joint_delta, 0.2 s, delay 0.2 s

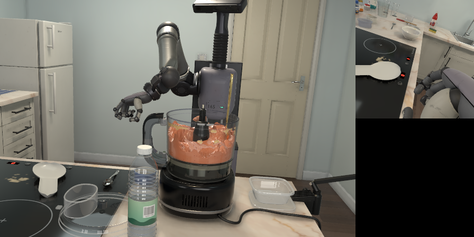R joints 144 12 9 91 106 64 -23, 576 -295 163, 48 -16 -86, -26 -97 4, 15, tips 14 21 90, 14 59 91, 5 36 62, -8 34 55. Torso joints 779. Camera 1597 -39 408, -97 -9 -21, -10 99 5

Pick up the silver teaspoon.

R378576519397451374354501t500500500i500500500m499500500r500500501
